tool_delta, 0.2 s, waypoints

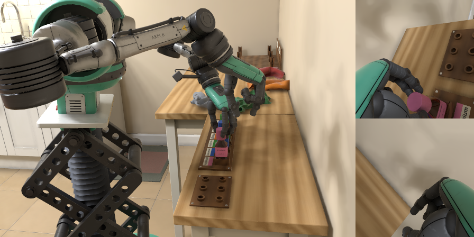R 133 271 737, 0 100 1, 100 0 10, 11, tips 15 29 124, 15 65 126, 6 44 74, -10 40 66, -21 39 60. L 102 412 962, 0 100 1, -57 -1 82, 24, tips 15 -26 124, 24 -65 125, 6 -65 125, -10 -40 64, -21 -40 57. Camera 524, -2 35 93, 100 7 0

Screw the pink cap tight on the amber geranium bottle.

R500500500500500500499t500500500i499500499m500500500r500500500l500500500 L500500500500501541497t500498500i499501500m500501500r500500500l500500500
